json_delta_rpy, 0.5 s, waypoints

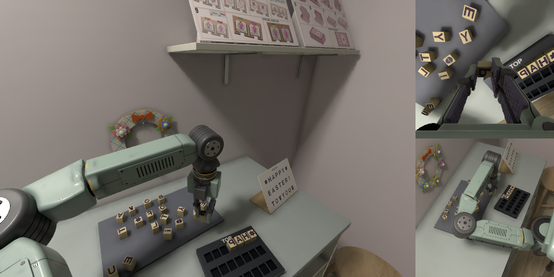R 578 -245 103, 6 -1 -100, -72 -70 -4, 23. Base. Camera 235 -48 532, 78 -47 -41, -52 -85 0

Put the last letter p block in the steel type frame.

{"arm": {"position": {"x": -75.9, "y": -15.8, "z": -14.6}, "rotation": {"roll": 3.0, "pitch": 0.3, "yaw": -44.5}, "grip": 0.00}}
